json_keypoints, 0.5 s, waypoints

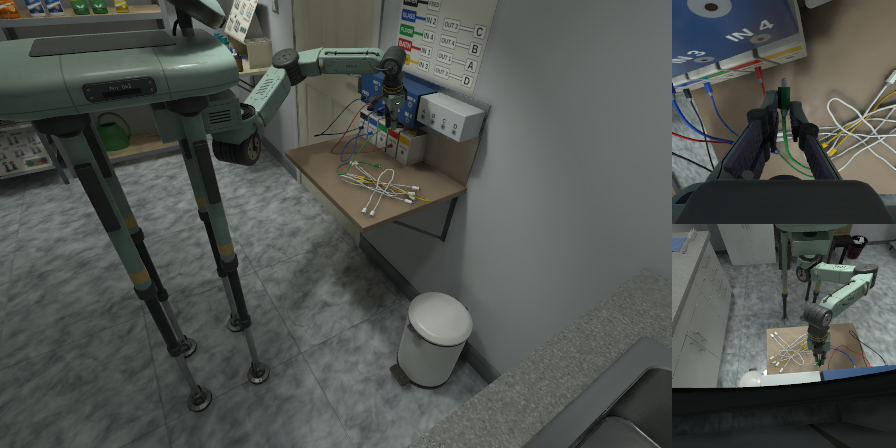R 800 -24 987, 27 18 -95, -23 -94 -24, 13. Base. Camera -9 -960 1495, 41 66 -63, 86 -51 2
{"arm": {"points": [766.9, -45.9, 1100.6, 803.3, -8.9, 991.2, 795.9, -39.8, 983.2]}, "base": [0.0, 0.0, 0.000]}

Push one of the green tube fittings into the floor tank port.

{"arm": {"points": [743.7, 13.5, 1101.9, 771.6, 68.0, 998.2, 771.0, 49.6, 990.3]}}
